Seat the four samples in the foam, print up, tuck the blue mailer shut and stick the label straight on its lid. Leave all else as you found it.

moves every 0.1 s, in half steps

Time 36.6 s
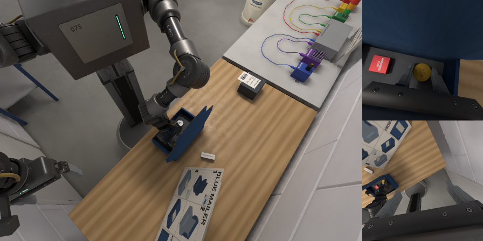C564 R417625264500600500415500447110e363553293 L493724324541585466436500423043e507621354

L500504503
hold
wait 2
L500500500
L500504500500500500515
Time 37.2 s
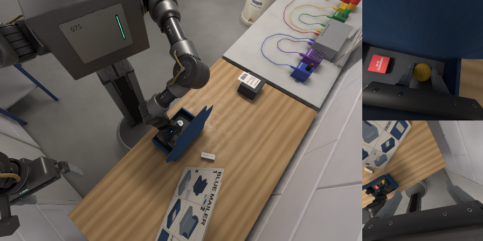C564 R417625264500600500415500447110e363553293 L493725324540585466436500423043e507621354

L500502500500500500513
hold
L500498500
L500492500
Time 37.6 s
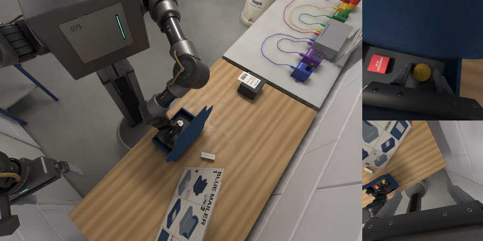C564 R417625264500600500415500447110e363553293 L493725324540585466436500423056e507622354

L500468500
L499440501
L500404503e504418493
L500378500e497384491
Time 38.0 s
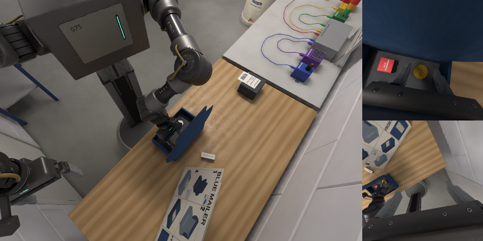C564 R417625264500600500415500447110e363553293 L493713325540585466436499423056e508612354

L501364499e489364497
L499360499e483350508
L499360501e481350521
L503360500501502499500e495362535
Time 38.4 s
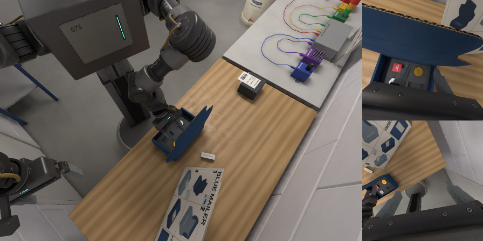C564 R417625264500600500415500447110e363553293 L492685324540585466436499423056e505582355

L513364496506508500500e524380553
L527370490511518503538e553396571
L551394481521538504500e588424587
L575420471527560507500e608456596
